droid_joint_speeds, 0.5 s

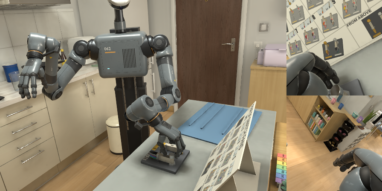R joints 19 38 9 138 41 -115 29, 480 -301 325, 0 1 -100, 100 0 0, 96, tips 17 -13 122, 29 106 123, 6 107 125, -18 107 121. L joints 25 13 -24 86 -15 -110 97, 581 251 67, 0 0 -100, -22 -98 0, 30, tips 17 -24 123, 26 -70 124, 6 -70 125, -13 -40 67. Torso joints 706. Base. Camera 1338 241 596, -93 -10 -34, -8 99 -7

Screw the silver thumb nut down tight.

[0.00, 0.00, 0.00, 0.00, 0.00, 0.00, 0.00, 0.00, 0.000, 0.000, 0.000, 0.000, 0.000, 0.000, 0.000, 0.000, 0.000, 0.000, 0.000, 0.000, 0.01, 0.00, 0.01, -0.01, 0.01, 0.01, 0.00, 0.79, 0.000, -0.008, 0.000, 0.000, 0.012, 0.000, 0.000, 0.017, 0.000, 0.000, 0.000, 0.000, 0.000, 0.000, 0.000, 0.000]
